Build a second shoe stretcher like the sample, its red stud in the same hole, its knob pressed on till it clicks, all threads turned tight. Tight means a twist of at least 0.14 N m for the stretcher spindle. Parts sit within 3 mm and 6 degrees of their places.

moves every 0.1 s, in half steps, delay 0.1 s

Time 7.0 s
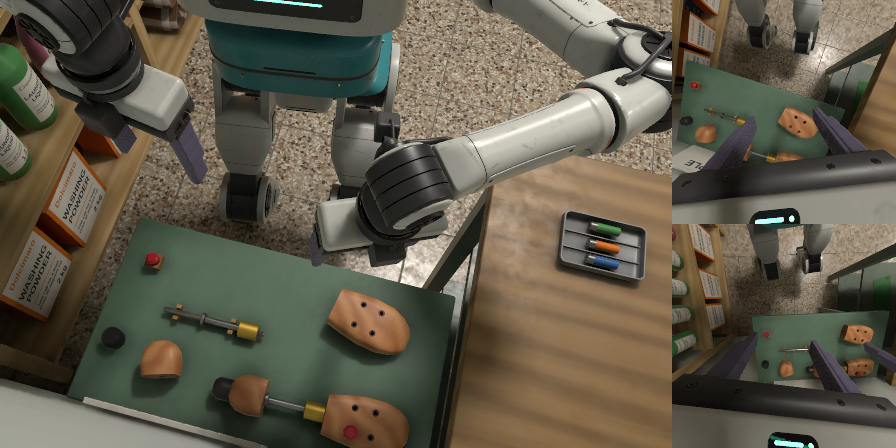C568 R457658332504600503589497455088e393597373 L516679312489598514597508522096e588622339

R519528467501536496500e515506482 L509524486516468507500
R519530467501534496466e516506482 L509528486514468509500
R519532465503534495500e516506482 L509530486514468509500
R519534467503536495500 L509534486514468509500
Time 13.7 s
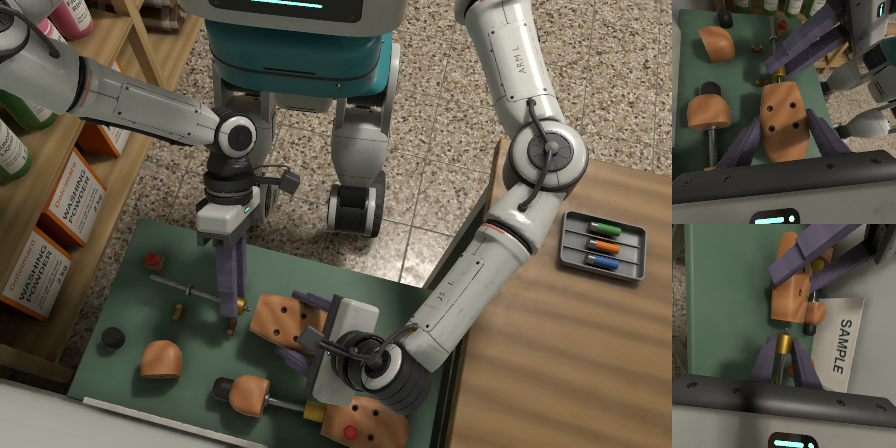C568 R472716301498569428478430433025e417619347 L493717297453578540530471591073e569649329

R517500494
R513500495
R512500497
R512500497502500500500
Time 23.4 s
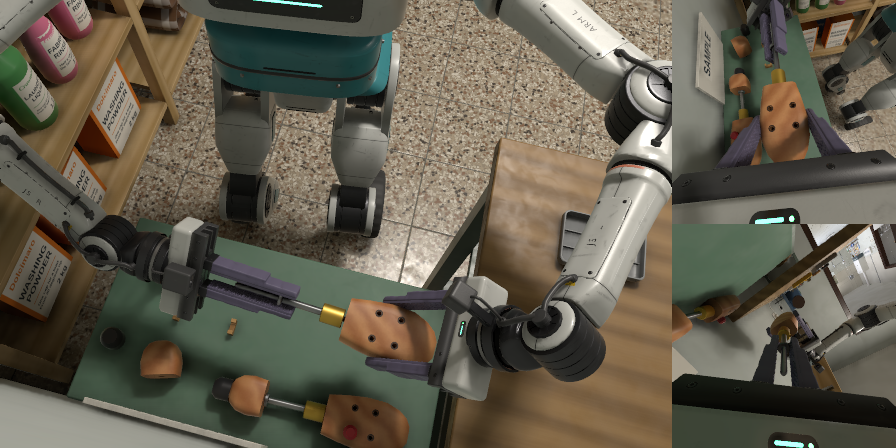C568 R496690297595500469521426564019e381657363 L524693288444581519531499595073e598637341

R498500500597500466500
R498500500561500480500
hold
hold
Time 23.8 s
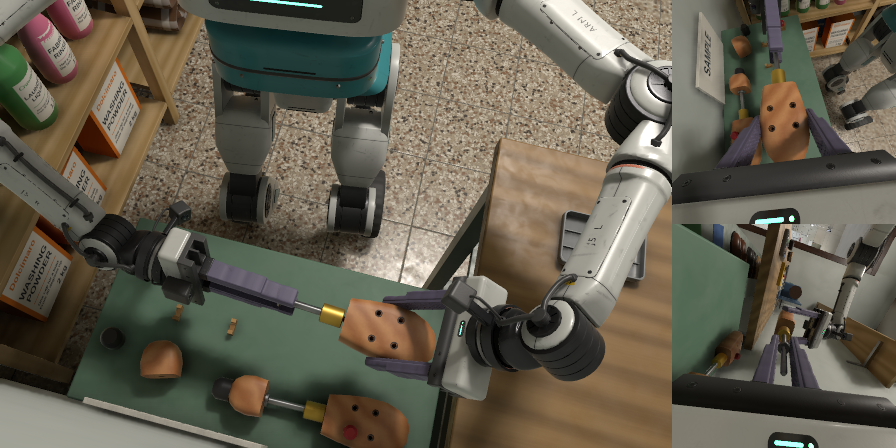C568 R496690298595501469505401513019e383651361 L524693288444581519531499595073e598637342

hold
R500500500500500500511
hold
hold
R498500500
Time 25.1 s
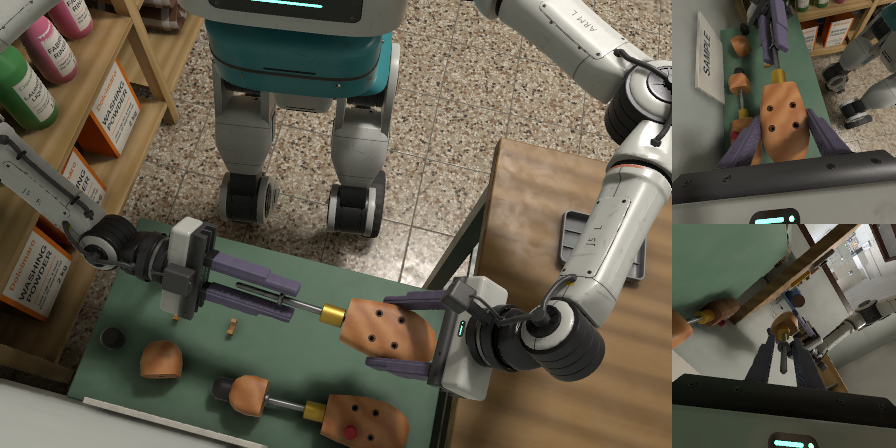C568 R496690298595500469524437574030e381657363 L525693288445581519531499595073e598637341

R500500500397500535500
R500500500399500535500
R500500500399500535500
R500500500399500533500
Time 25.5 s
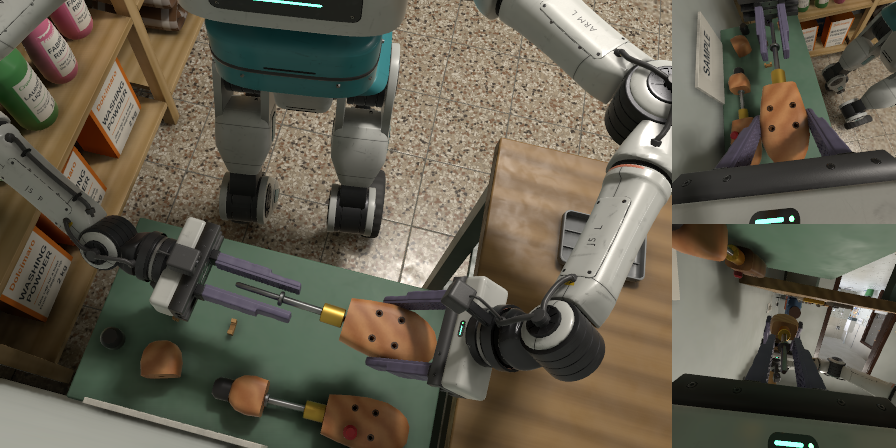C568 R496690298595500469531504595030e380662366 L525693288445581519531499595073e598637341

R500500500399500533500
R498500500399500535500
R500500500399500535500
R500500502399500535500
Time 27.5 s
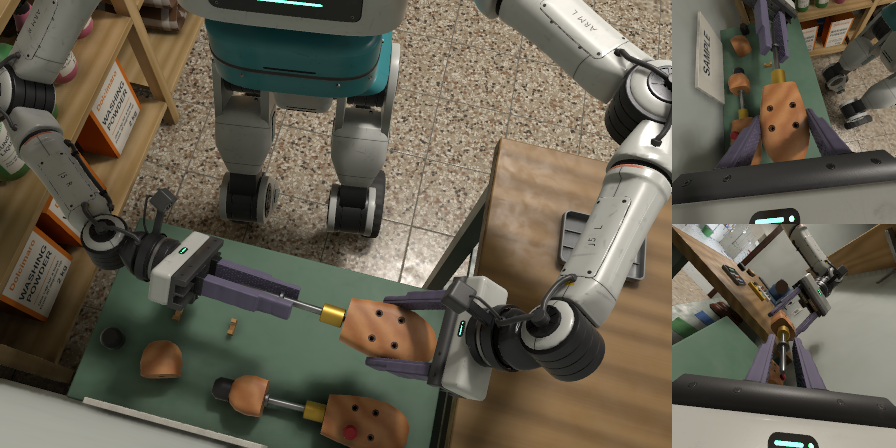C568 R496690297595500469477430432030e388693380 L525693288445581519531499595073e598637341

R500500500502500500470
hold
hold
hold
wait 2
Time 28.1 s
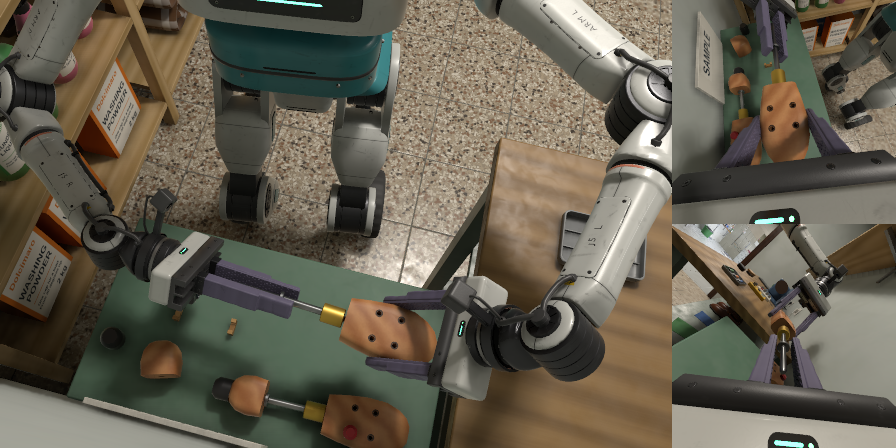C568 R496690297595500469477431431019e388693380 L524693288445581519531499595073e598637341

hold
hold
R500500500523500493500
R500500500565500477500
R500500500594500469500
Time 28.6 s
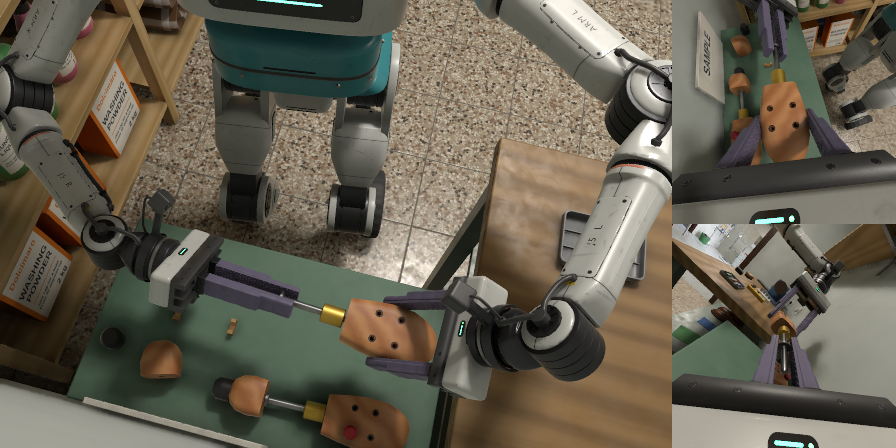C568 R496690297595500469475442422019e388693379 L525693288445581519531499595073e598637341

R500498500603500465500
R500498500605500464500e482466484
R500500500605500464500
R500500500603500465500
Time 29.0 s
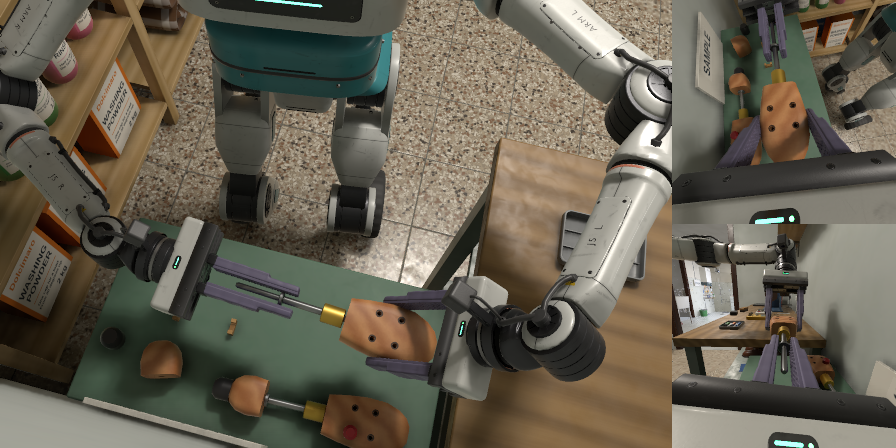C568 R496690297595500469469521407019e384687377 L525693288445581519531499595073e598637341

R500500502603500465500
R500500502603500465500
R500498500605498464500
R500498500605498464500e492462481
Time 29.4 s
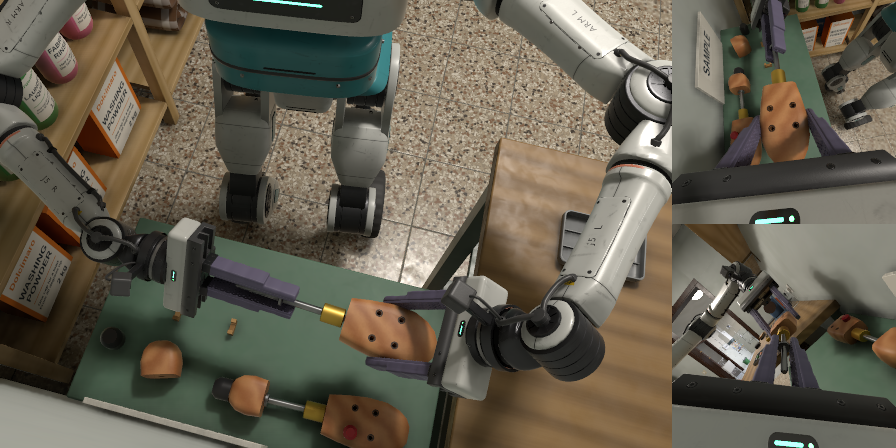C568 R496690298595500468484587453019e382680374 L525693288445581519531499595073e598637341

R500498502603500465500
R500500502603500465500
R500500500603500465500
R500498500603500465500
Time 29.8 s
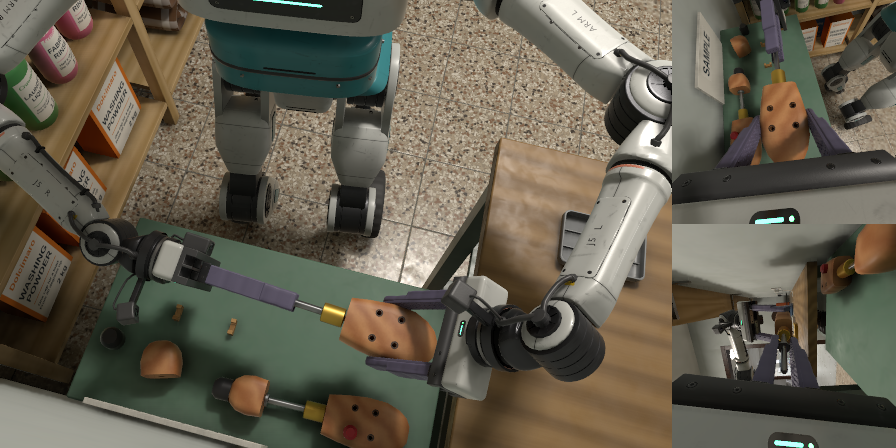C568 R496690298595500469510595530019e380673371 L525693288445581519531499595073e598637341

R500498500603500465500
R500498500603500465500
R500500500603500465500
R500500500603500465500
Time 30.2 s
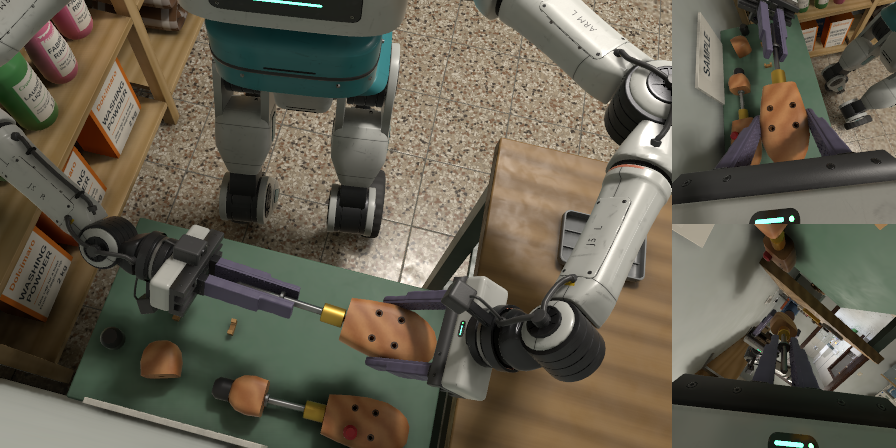C568 R496690298595500469528541587019e380667368 L524693288445581519531499595073e598637341

R500500500605500464500e504464483
R500498500605500464500
R500498500603500465500
R500500500603500465500
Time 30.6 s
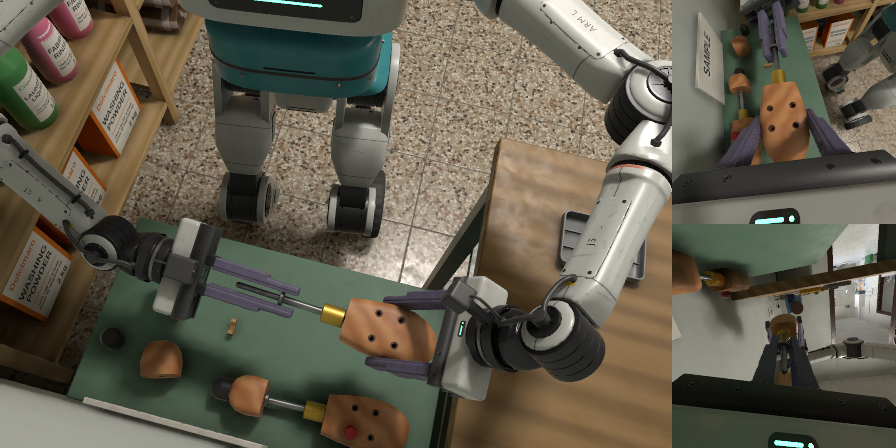C568 R496690298595500469528459587019e380660364 L524693288445581519531499595073e598637341

R500500500603500465500
R500500500603500465500
R500498500605500464500e509462486
R500498500605500464500
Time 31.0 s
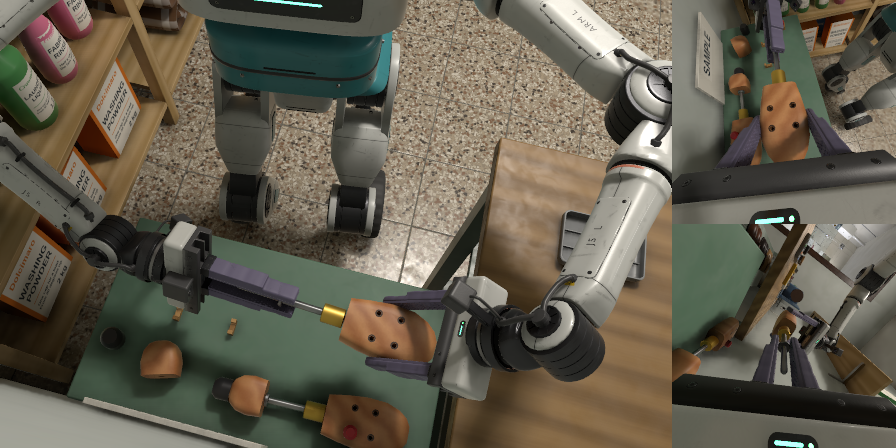C568 R496690298595500469510405530019e382654362 L524693288445581519531499595073e598637341

R500500500603500465500
R498500500603500465500
R498500500603500465500
R500500500580500472500
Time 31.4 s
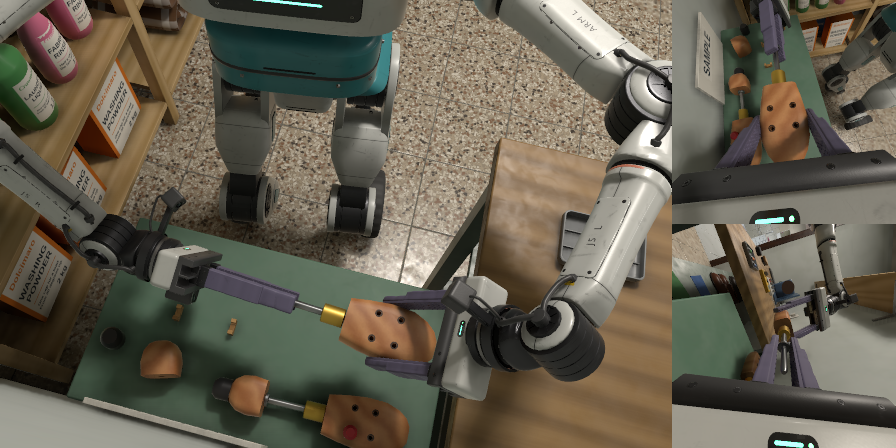C568 R496690297595500469485413453019e385647359 L524693288445581519531499595073e598637341

R500500500538500487500
R498498500509500496500
Re502496498
hold
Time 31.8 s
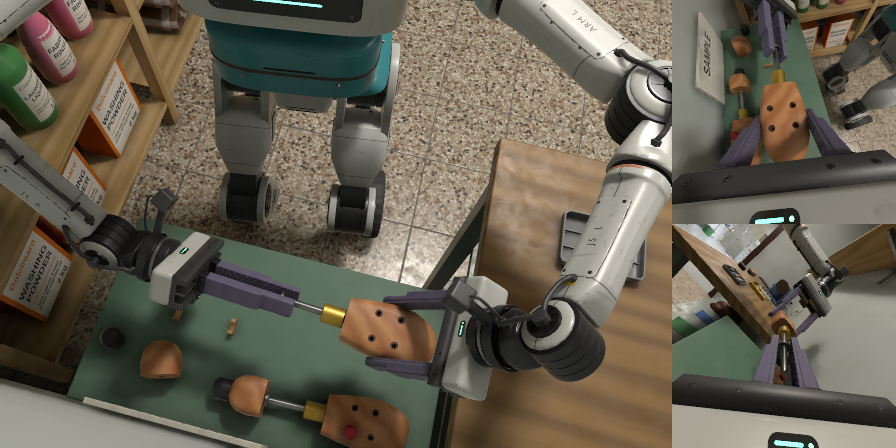C568 R496690298595500469478430432019e386645358 L524693288445581519531499595073e598637341

hold
hold
R500500500500500500511
hold
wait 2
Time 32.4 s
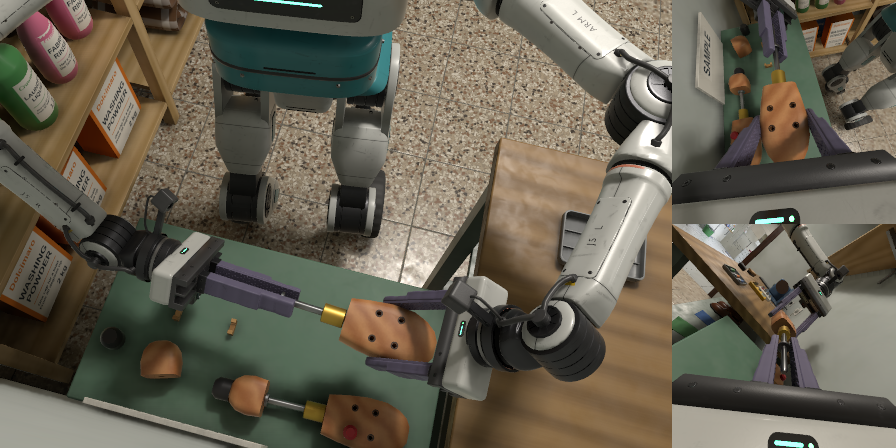C568 R496690297595500469478430432022e386644357 L525693288445581519531499595073e598637341

hold
hold
R500500500477500507500
R500500500435500523500
R498500500405500533500
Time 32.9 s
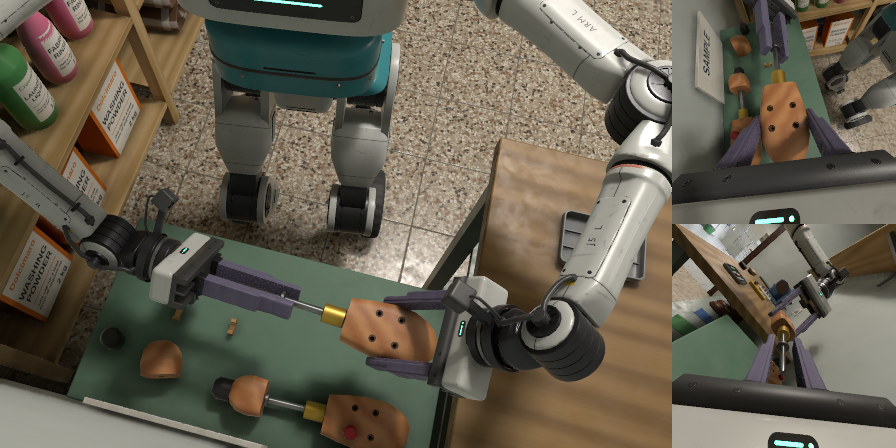C568 R496690297595500469478429433030e386645358 L525693288445581519531499595073e598637341

R500500502397498535500e487524513
R500500502397500535500
R500500500395500534500e492528510
R500500500395500536500
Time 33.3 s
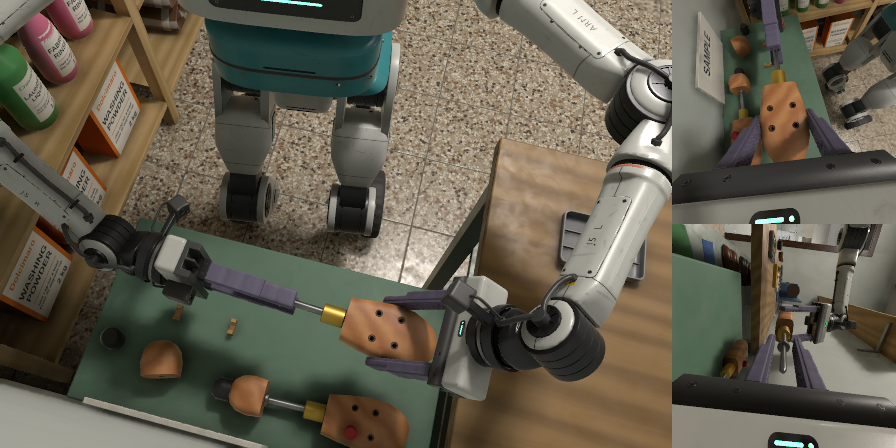C568 R496690297595500469502400506030e383651360 L525693288445581519531499595073e598637341

R500500500397500535500
R498498502397500535500
R498500500397500535500
R500500500397500535500
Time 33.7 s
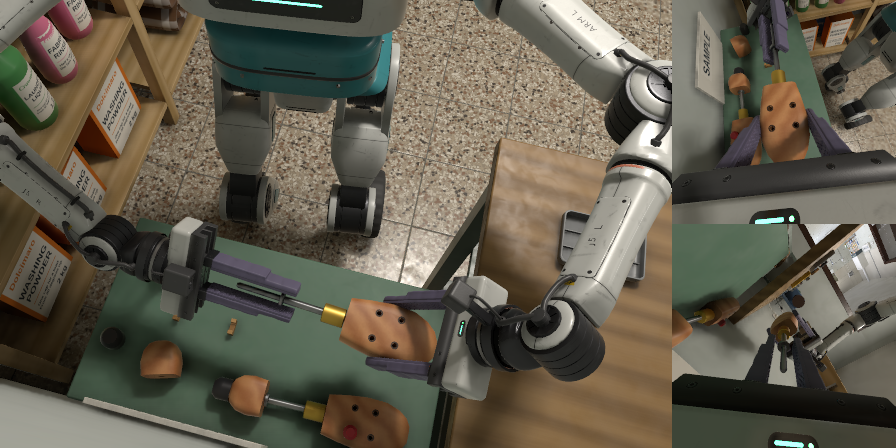C568 R496690298595500469524438574030e381657363 L525693288445581519531499595073e598637341

R500500500395500536500e496524511
R500500500395500536500
R500500500397500533500
R500500500397500533500
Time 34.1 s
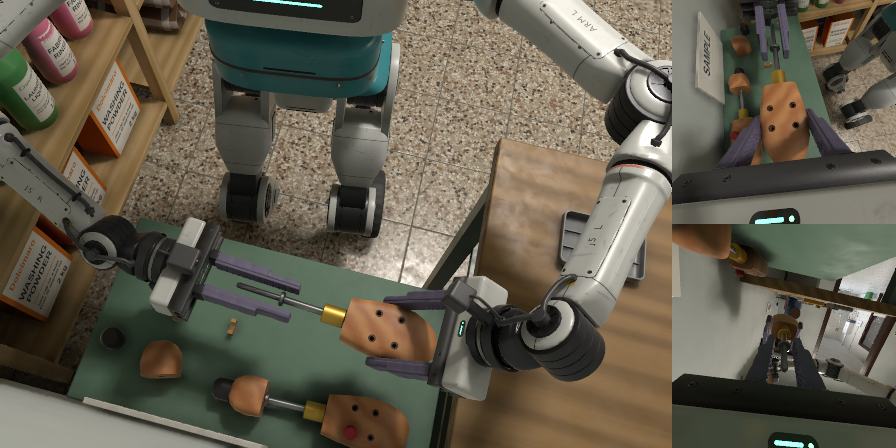C568 R496690298595500469530517594030e380663366 L525693288445581519531499595073e598637341

R500500500397500535500
R500500500397500535500
R500500502397500535500
R500500500397500535500
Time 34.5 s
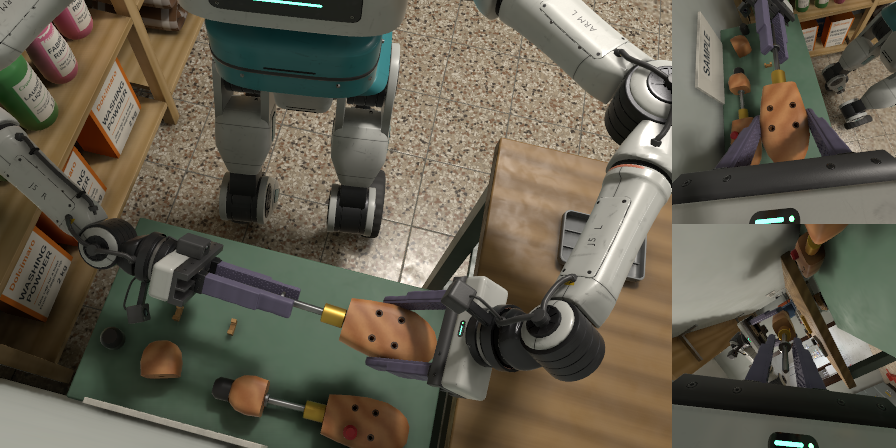C568 R496690297595500469516584551030e380670369 L525693288445581519531499595073e598637341

R500500500397500533500
R500500500397500533500
R500500500397500535500e505524511
R500498502397500535500
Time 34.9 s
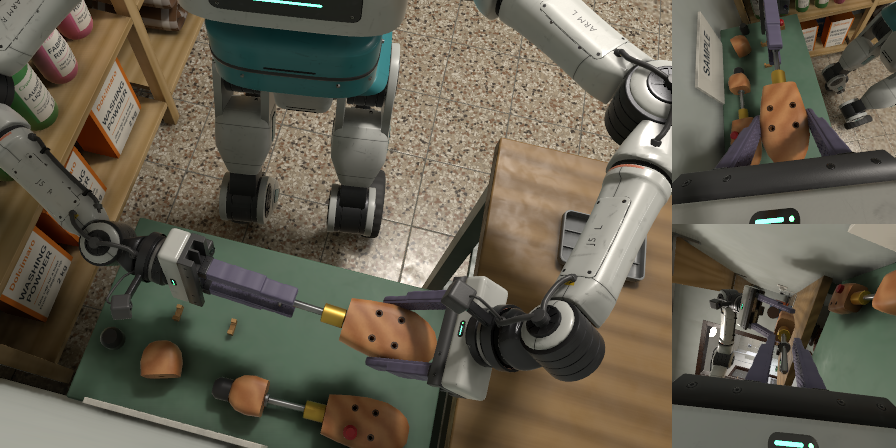C568 R496690297595500469492596475030e381677372 L525693288445581519531499595073e598637341

R500498502397500533500
R500500502397500533500
R500500500397500535500
R500500500420500528500
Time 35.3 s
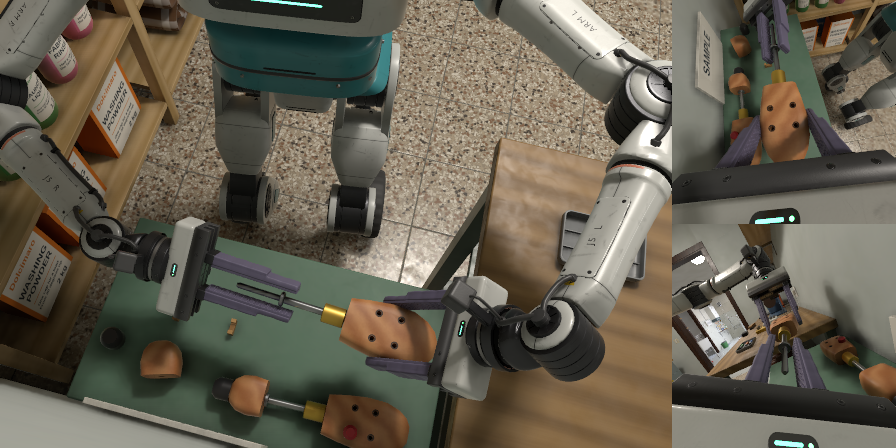C568 R496690298595500469472545415030e383684375 L525693288445581519531499595073e598637341

R502500500462500513500
hold
hold
R498500500502500500470
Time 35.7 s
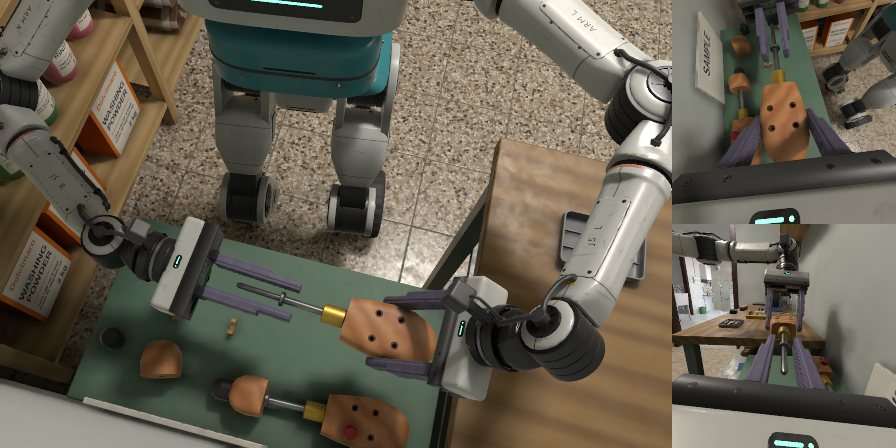C568 R496690297595500469469508405030e384687377 L525693288445581519531499595073e598637341

hold
hold
hold
hold
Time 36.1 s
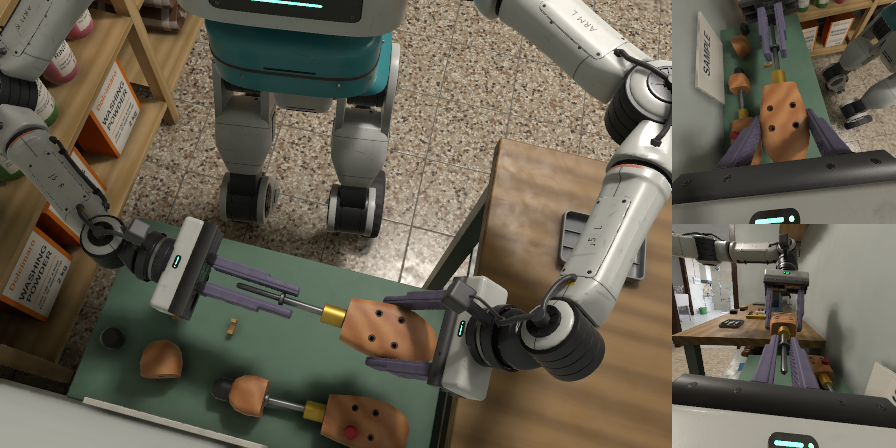C568 R496690298595500469469509405019e384687377 L525693288445581519531499595073e598637341

hold
R500500500523500493500e494486493
R500500500565500477500
R500500500593500467500
R500500500603500465500
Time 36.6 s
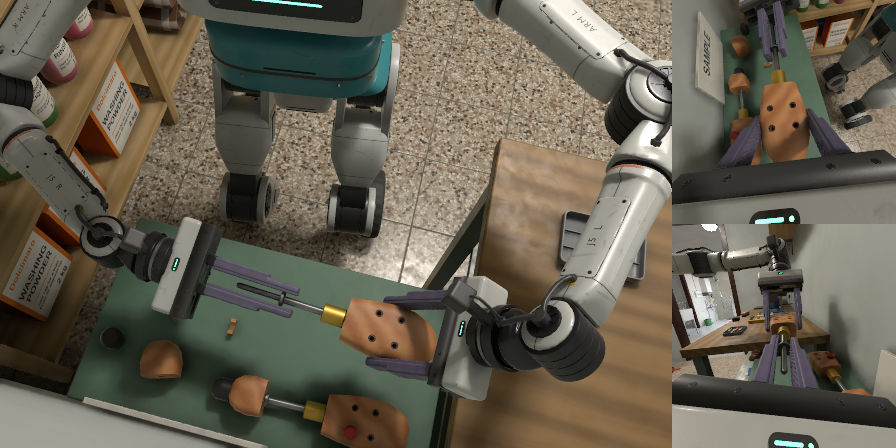C568 R496690298595500469471532410019e383684376 L525693288445581519531499595073e598637341

R500498500605500464500
R500498500603500465500
R500500502603500465500
R500498502603498465500e492462483
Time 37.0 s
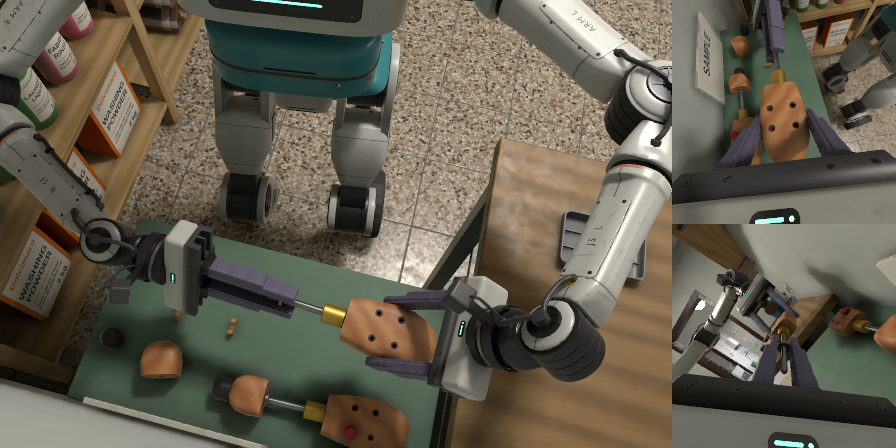C568 R496690297595500469488592462019e381679373 L524693288445581519531499595073e598637341

R500498500603498465500
R500498500603500465500
R500498502603500465500
R500498500603500465500
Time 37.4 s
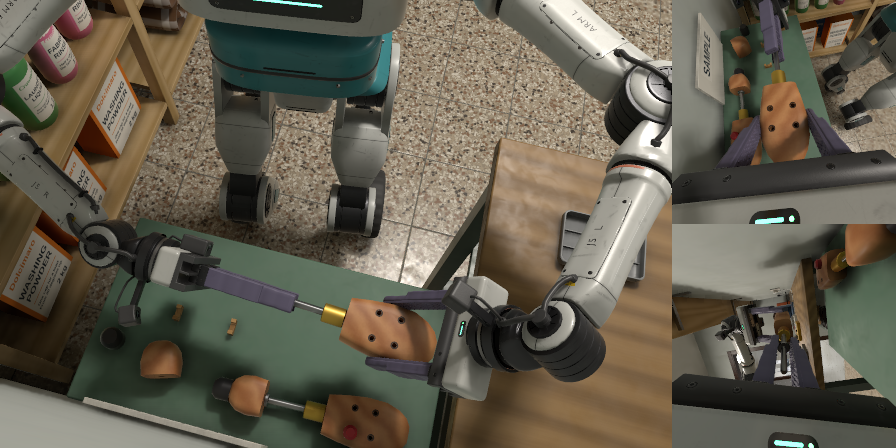C568 R496690297595500469513591539019e380671370 L524693288445581519531499595073e598637341

R500498500603500465500
R500498500605500464500
R500498500605500464500
R500498500603500465500
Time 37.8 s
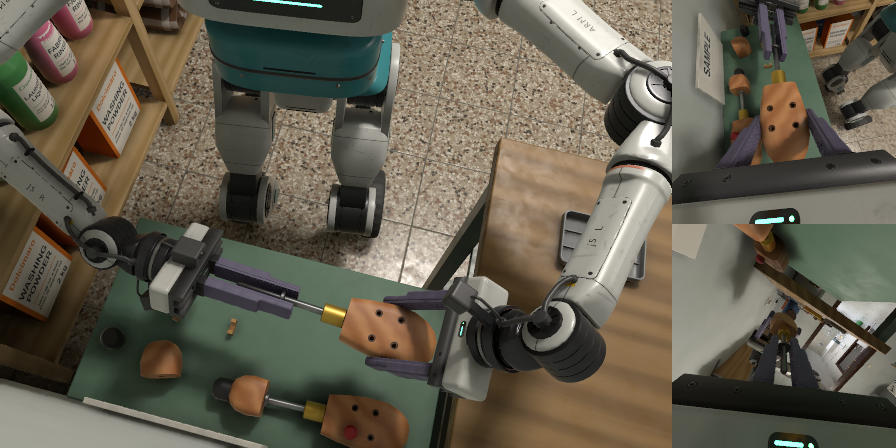C568 R496690298595500469530530591019e380665367 L524693288444581519531499595073e598637341

R500500500603500465500e505468485
R500500500603500465500
R500500500603500465500
R500500500603500465500
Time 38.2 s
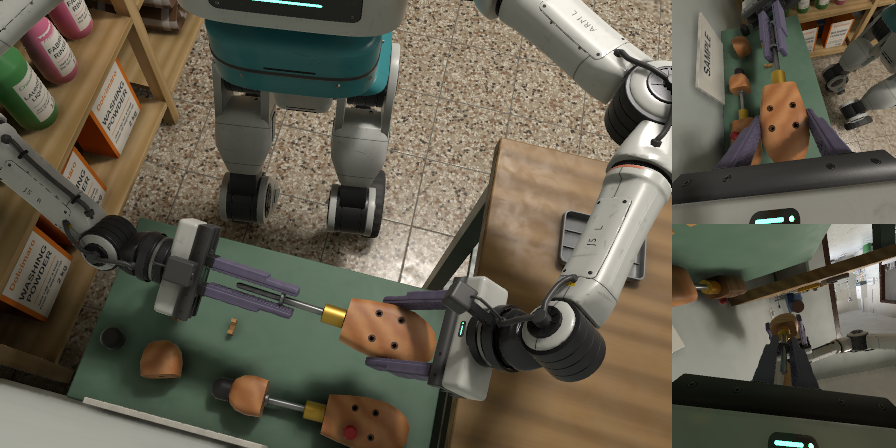C568 R496690298595500469527450582019e381658364 L524693288444581519531499595073e598637341

R500500500603500465500e511464483
R500500500603500465500
R500498500603498465500
R498498500605498464500
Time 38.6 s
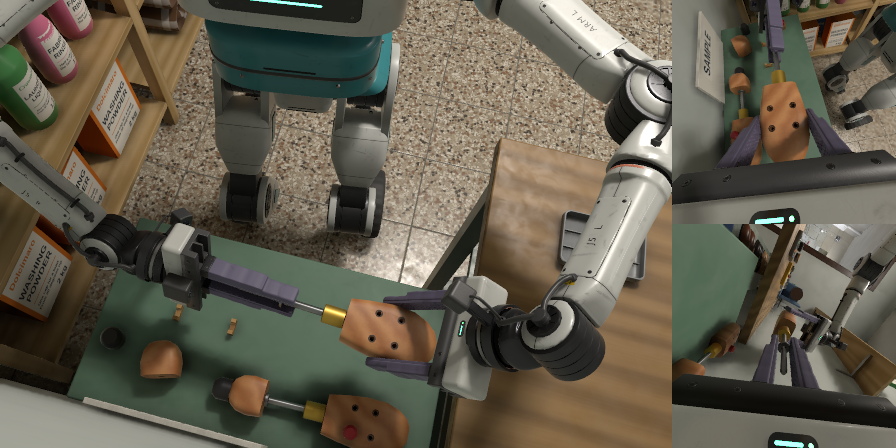C568 R496690298595500469507402520019e383651361 L525693288445581518531499595073e598637342

R500500500605500464500
R500502500605500464500e513472487
R498500500582500472500
R500498500540500487500 L500498498496500501500
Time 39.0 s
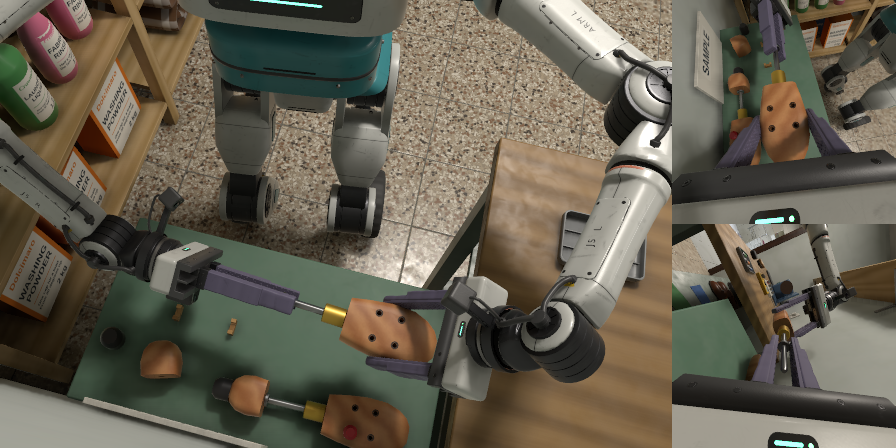C568 R496690298595500469482418445020e386645358 L525693288445581520531498595073e598637341

hold
hold
hold
R500500502502500500513
hold
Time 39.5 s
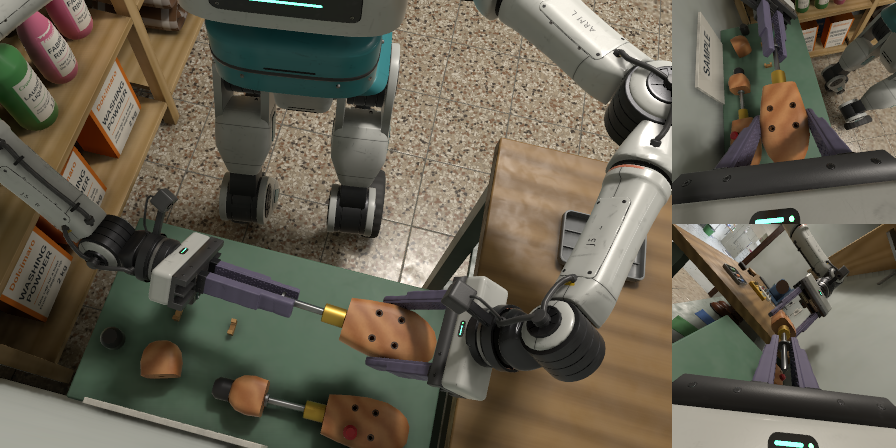C568 R496690297595500469478430432019e386644357 L524693288445581519531499595073e598637341

hold
R500500500
hold
hold
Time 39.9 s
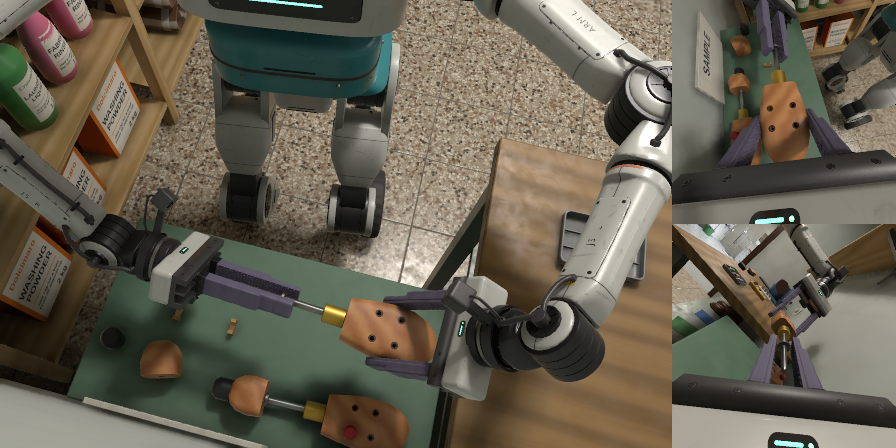C568 R496690298595500469478430432032e386644357 L524693288445581518531500595073e598637341

R500500500477500507500
R500500500435500521500
R498500500406500531500
R498500500397500535500e492522508
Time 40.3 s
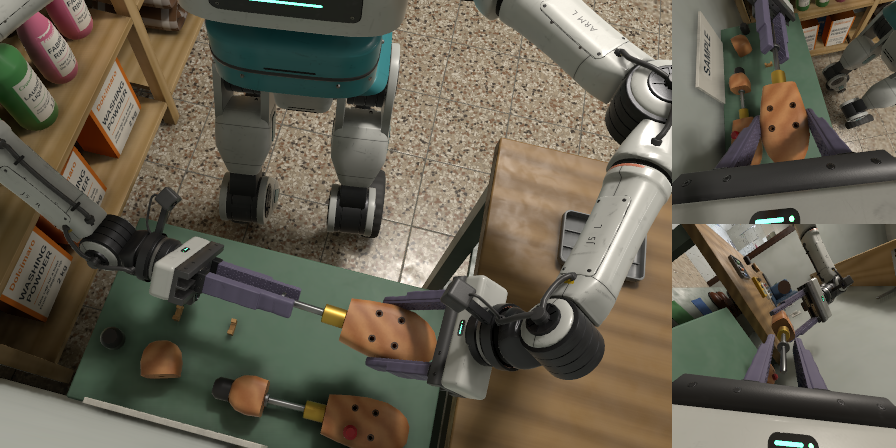C568 R496690297595500469483415450032e385646358 L525693288445582518531500595073e598637342

R500500502397500535500
R500500500397500535500
R500500500397500535500
R500500500397500535500
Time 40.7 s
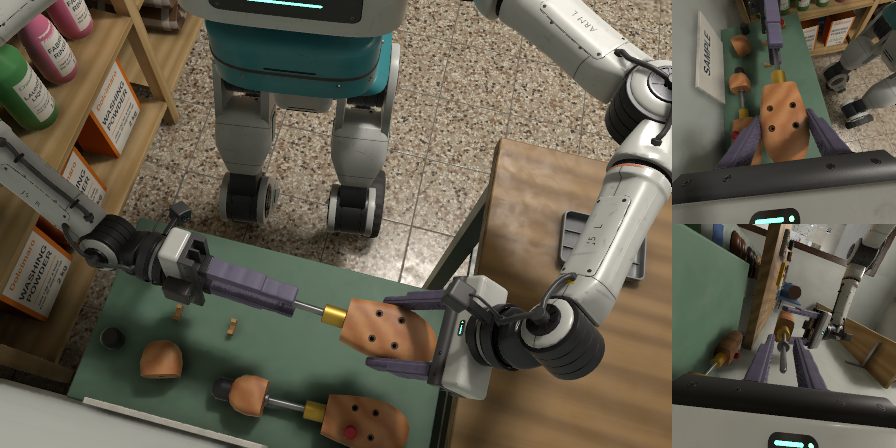C568 R496690298595500469508403525032e383652361 L525693288445582518531500595073e598637342

R500500502397500535500
R500500500397500535500
R500500500397500535500e496526511
R500500500397500535500
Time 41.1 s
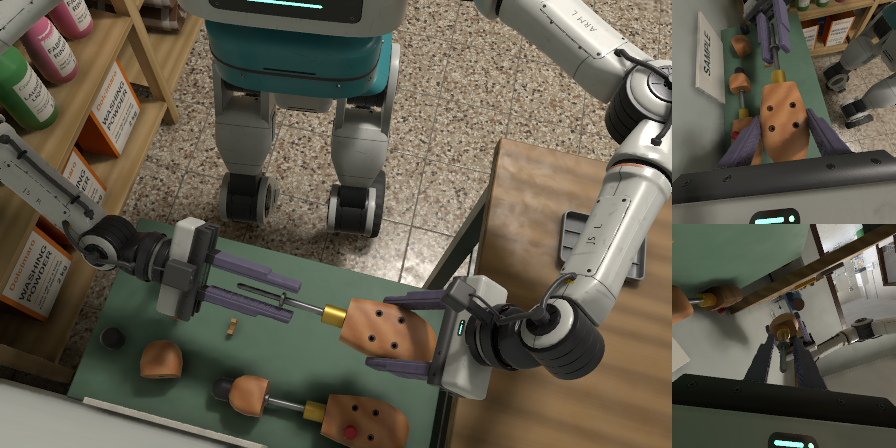C568 R496690297595500469528454585032e381659364 L524693288445582518531500595073e598637342

R500500500397500535500
R498502500397500533500
R500500500397500533500
R500500500397500535500
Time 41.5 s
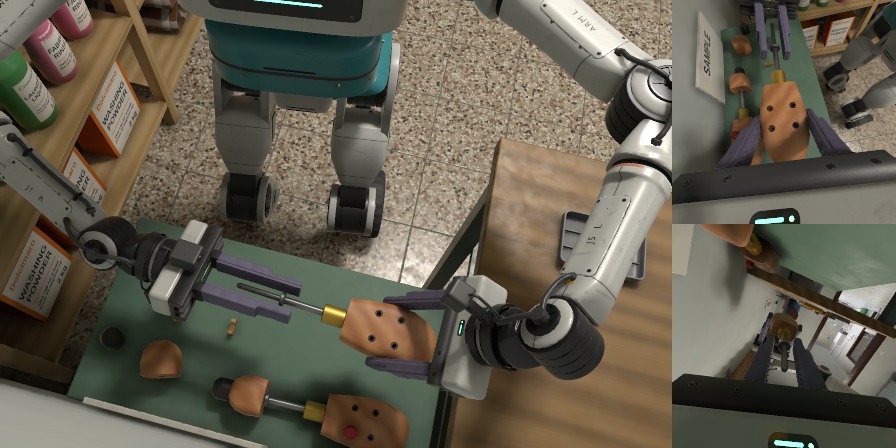C568 R496690298595500469529535589032e380665367 L524693288445582518531500595073e598637342

R500498502397500535500e500522510
R500500502397500533500
R500500500397500533500
R500500500397500535500
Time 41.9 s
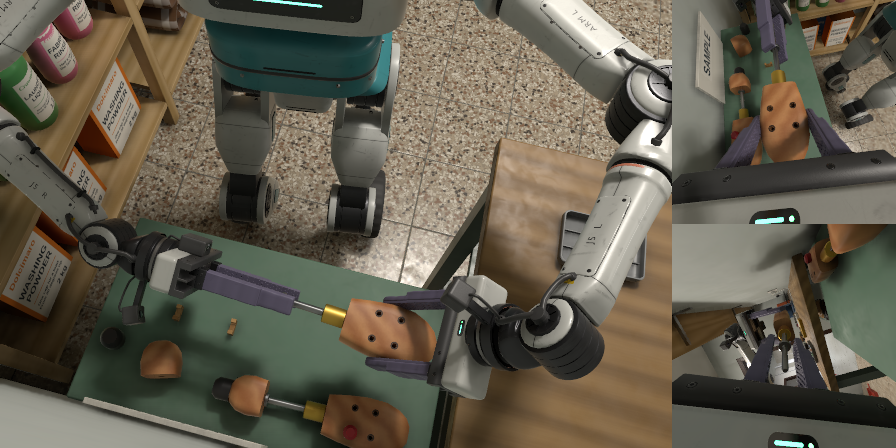C568 R496690298595500469511593535032e380671370 L524693288445582518531500595073e598637342

R500500500422500528500
R500500500464500512500
R500500500490500502500
hold
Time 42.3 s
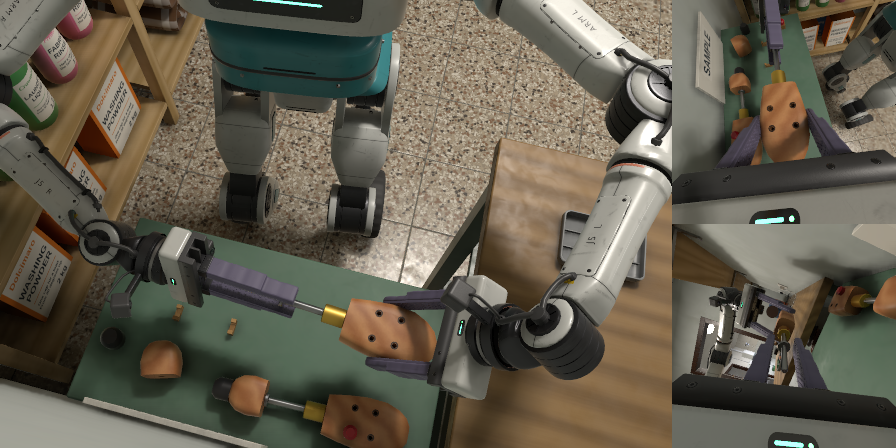C568 R496690297595501469493598480032e381676372 L524693288445582518531500595073e598637342

hold
R477502509501502506540
R452504517502502516540 L500502502
R431506519502504526540 L498514511500498502500
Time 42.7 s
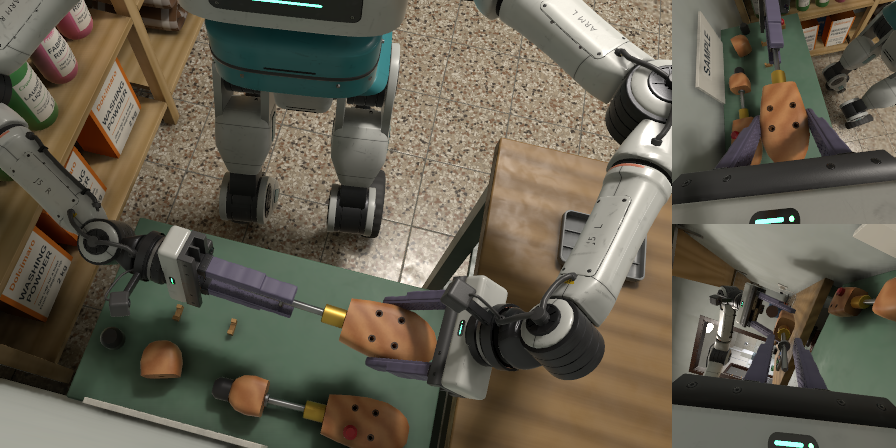C568 R494690298595502469491598480032e379675373 L525693288445581518531500595073e598637342

R421510522503504534540 L498530517
R427512514502504538528 L498542521500498502500
R443514500502504538500 L497546523500496500500
R457516491502506538500 L497550525502496500500
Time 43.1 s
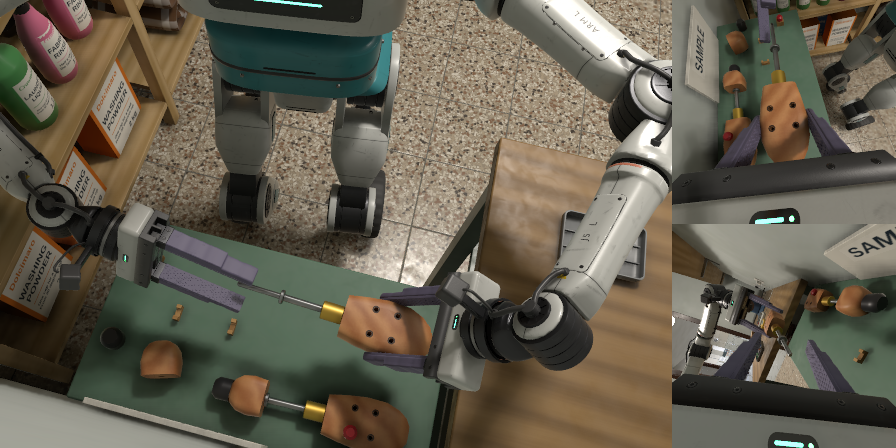C568 R478692302591525466468593481076e368656379 L524699291444581517530500596073e601640343

R466516485502506538500 L497550525500496502500
R469514482502504538500e523394474 L498550527500496502500e515512513
R471514482502504538500e535392472 L498550527500496500500
R469514482502506538500e547390473 L497548523
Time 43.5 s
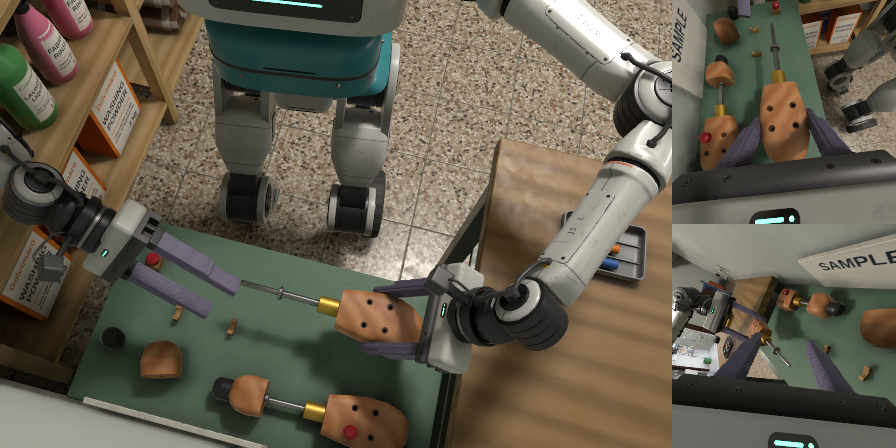C568 R470696299578550463442580484076e370636376 L523710297444581516526500596073e605643346

R467514483502506538500 L498548521500498502500
R467514483502506538500 L499538515500498502500
R467514483502506538500 L500528508
R466512483500506539500e567432481 L500520502
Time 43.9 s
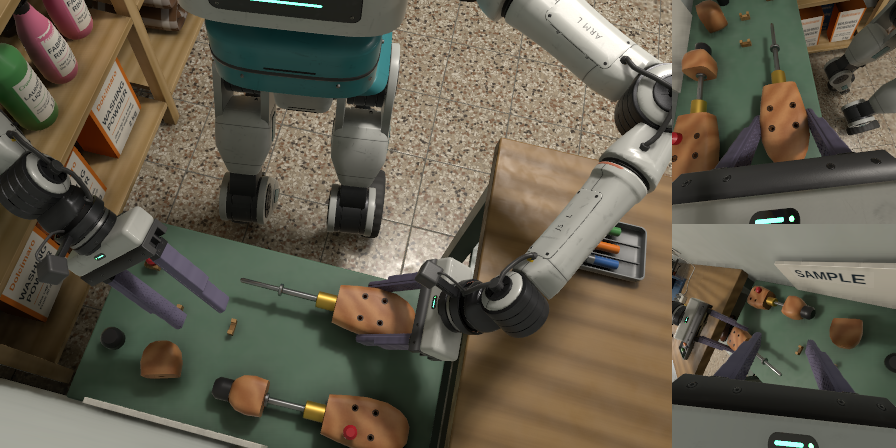C568 R463699295560570461421561488076e381613371 L523721301443581514525500597073e607647348

R466512483500506539500e552458484 L500518500
R466516483502506538500e551472481
R465520481502506538500e552478476
R466526483502506538500e553486472 L500502500
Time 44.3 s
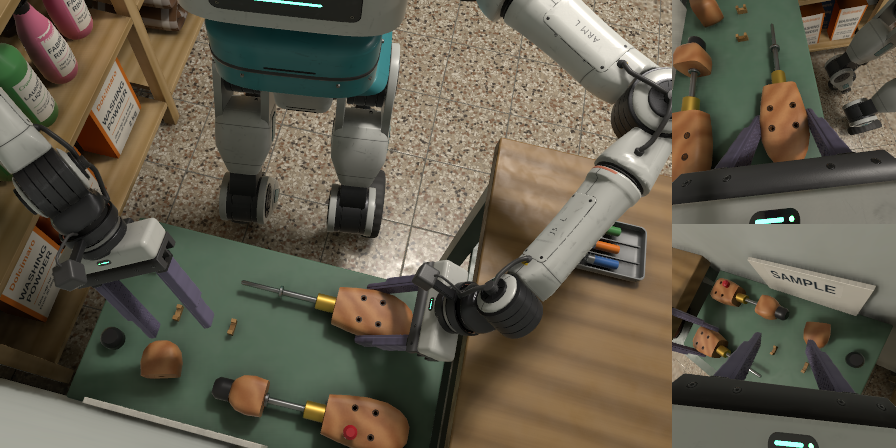C568 R456702291535584459407535492076e394602368 L523724302443581514525500597073e606648348

R467532483502506538500e555494469
R468534485502506534500e552502468
R472528486500504529500e543506474
R484516491500502518500e525506484
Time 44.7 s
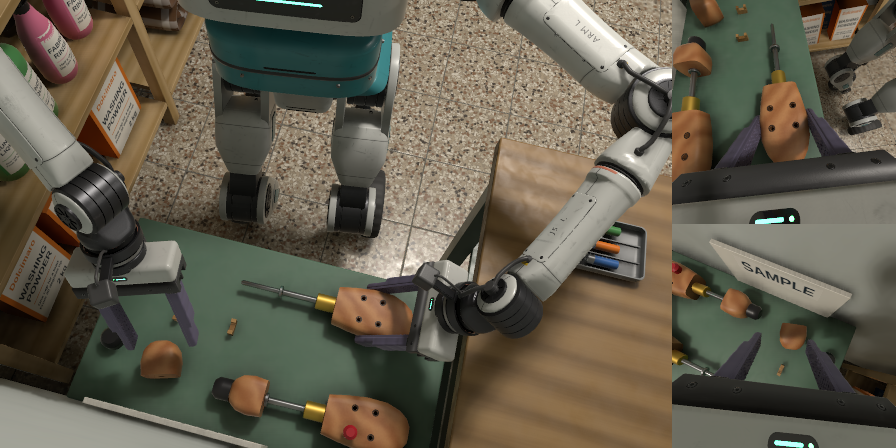C568 R448708288509591459400508496076e405601361 L523724302443581514525500597073e606648348

Re509502494
R500500500
hold
R500504500
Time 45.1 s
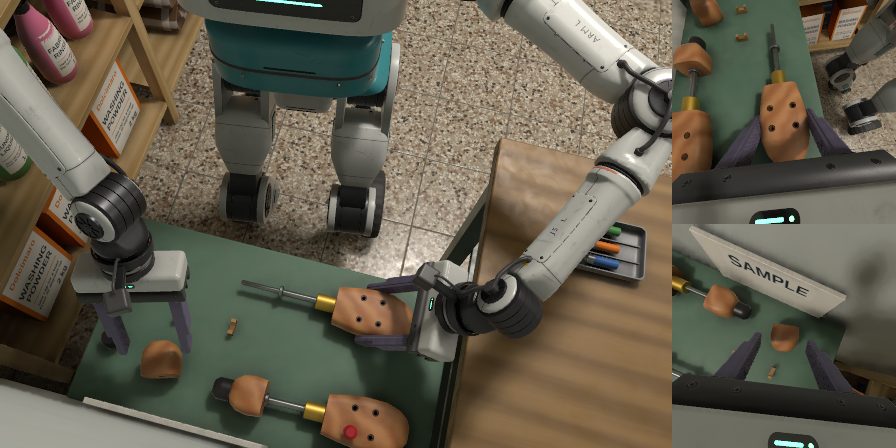C568 R446710286501591459400500497076e408601359 L523724302443581514525500597073e606648348

R499518494e494518491
R499534488e488536482
R498544482e485548477
R498546480e487550476
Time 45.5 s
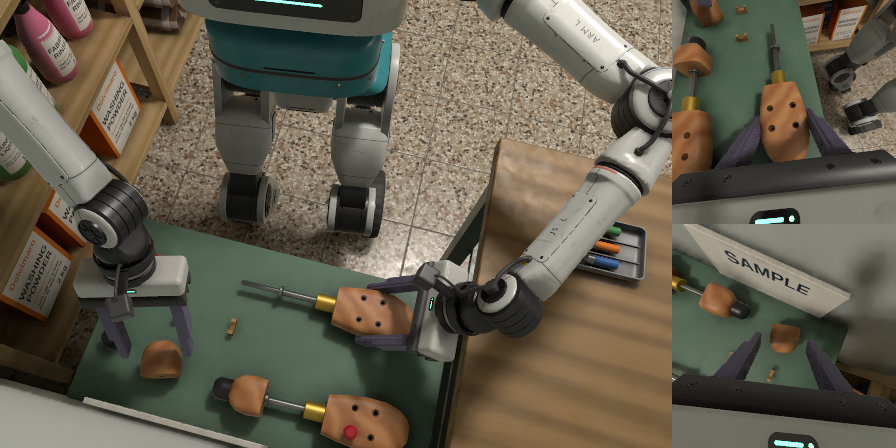C568 R446714285501591459400500497076e407605357 L523724302443581514525500597073e606649348

R498540484e485548481
R501530487e487542487
R500516492e492524493
hold
